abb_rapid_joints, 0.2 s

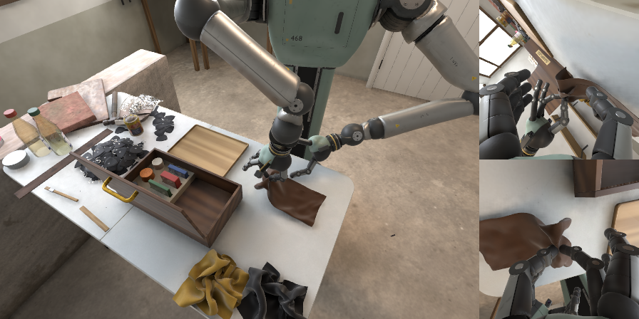R joints 106 9 -124 98 -67 17 -72, 468 -81 85, -11 -16 -98, -37 -91 20, 0, tips 0 -10 143, 23 77 145, 0 8 145, -23 80 144. L joints 42 52 -108 123 24 -7 -9, 366 -27 59, 42 -86 -28, 55 49 -68, 90, tips 0 54 145, 23 -53 147, 0 -53 147, -23 -53 147. Torso joints 682. Base. Camera 978 -32 729, -65 -18 -74, -22 97 -4
T_ROB_R: MoveAbsJ [105.5,8.8,-123.6,98.1,-67.3,16.9,-72.0], vmax, fine, tool0;
T_ROB_R: g_MoveTo 0.0;
T_ROB_R: Set_thumb [0.0,-10.0,143.4];
T_ROB_R: Set_index [23.0,77.1,144.8];
T_ROB_R: Set_middle [0.0,7.6,144.7];
T_ROB_R: Set_ring [-23.0,80.0,144.4];
T_ROB_L: MoveAbsJ [41.5,52.3,-107.9,122.7,24.2,-7.1,-8.9], vmax, fine, tool0;
T_ROB_L: g_MoveTo 89.7;
T_ROB_L: Set_thumb [0.0,54.5,145.0];
T_ROB_L: Set_index [23.0,-53.0,146.9];
T_ROB_L: Set_middle [0.0,-52.9,146.8];
T_ROB_L: Set_ring [-23.0,-53.0,146.8];
Set_torso [682.5];
Set_base [0.0,0.0,0.0];

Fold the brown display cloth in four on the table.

T_ROB_R: MoveAbsJ [106.5,9.1,-123.0,98.6,-67.9,17.7,-72.1], vmax, fine, tool0;
T_ROB_R: Set_thumb [0.0,-3.0,140.3];
T_ROB_R: Set_index [23.0,78.1,144.9];
T_ROB_R: Set_middle [0.0,-3.8,139.3];
T_ROB_R: Set_ring [-23.0,78.0,144.9];
T_ROB_L: MoveAbsJ [41.5,52.3,-107.9,122.7,24.2,-7.0,-8.9], vmax, fine, tool0;
T_ROB_L: g_MoveTo 90.0;
T_ROB_L: Set_thumb [0.0,54.9,145.0];
T_ROB_L: Set_index [23.0,-53.4,146.9];
T_ROB_L: Set_middle [0.0,-53.3,146.8];
T_ROB_L: Set_ring [-23.0,-53.3,146.8];
